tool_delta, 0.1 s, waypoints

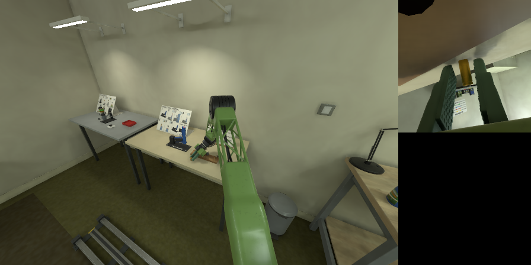R -68 750 870, -69 64 -34, 44 0 -90, 24. Base. Head -14 29. Camera 761, 0 49 87, 100 0 0

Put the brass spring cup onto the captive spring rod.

R500501493500500500499 B500500499 E504503
